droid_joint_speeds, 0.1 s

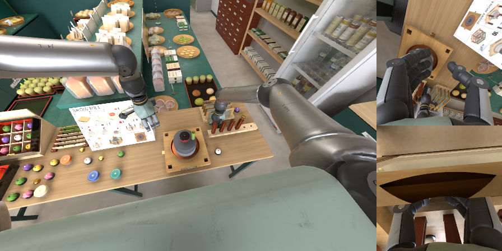R joints 76 25 -128 55 -48 10 -142, 599 -319 18, 0 -5 -100, 0 -100 5, 19, tips 0 -17 144, 23 19 146, 0 20 146, -23 18 146. L joints 110 24 -114 106 -70 14 13, 499 100 307, -1 0 -100, 92 38 -1, 31, tips 0 25 145, 23 -24 146, 0 -24 146, -23 -23 146. Torso joints 930. Base. Camera 126 -14 804, 54 -11 -84, -19 -98 0

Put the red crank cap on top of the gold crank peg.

[0.00, 0.00, 0.00, 0.00, 0.00, 0.00, 0.00, 0.97, 0.000, 0.000, 0.000, 0.000, 0.000, 0.000, 0.000, 0.000, 0.000, 0.000, 0.000, 0.000, 0.00, 0.00, 0.00, 0.00, 0.00, 0.00, 0.00, 0.75, 0.000, 0.000, 0.000, 0.000, 0.000, 0.000, 0.000, 0.000, 0.000, 0.000, 0.000, 0.000, 0.000, 0.000, 0.000, 0.00]
